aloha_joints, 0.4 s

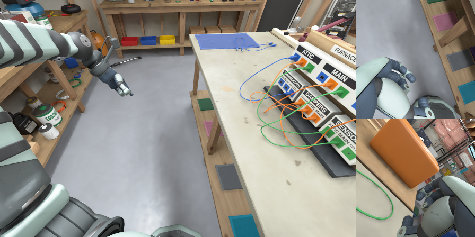R joints 132 59 -26 36 13 -19 -10, 391 -859 104, 10 -27 -96, 35 -89 29, 20, tips 14 17 91, 14 62 92, 5 37 62, -8 34 55. L joints 164 28 -21 95 -16 -60 41, 459 327 181, -20 -79 -57, -58 -37 72, 20, tips 14 -17 90, 14 -62 91, 5 -37 62, -8 -34 55. Torso joints 667. Base. Head 21 48. Camera 127 26 519, 63 24 -74, 35 -94 0
[2.869, 0.486, -0.366, 1.656, -0.282, -1.051, 0.710, 0.24, 0.014, -0.017, 0.090, 0.014, -0.062, 0.091, 0.005, -0.037, 0.062, -0.008, -0.034, 0.055, 2.310, 1.024, -0.450, 0.627, 0.233, -0.340, -0.168, 0.24, 0.014, 0.017, 0.091, 0.014, 0.062, 0.092, 0.005, 0.037, 0.062, -0.008, 0.034, 0.055, 0.667, 0.000, 0.000, 0.000, 0.360, 0.836]

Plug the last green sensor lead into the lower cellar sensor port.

[2.876, 0.487, -0.357, 1.645, -0.274, -1.067, 0.715, 0.25, 0.013, -0.017, 0.090, 0.013, -0.062, 0.091, 0.005, -0.037, 0.062, -0.008, -0.034, 0.055, 2.328, 1.023, -0.440, 0.624, 0.253, -0.345, -0.193, 0.25, 0.014, 0.017, 0.090, 0.013, 0.062, 0.092, 0.005, 0.037, 0.062, -0.009, 0.034, 0.056, 0.650, 0.000, 0.000, 0.000, 0.358, 0.836]
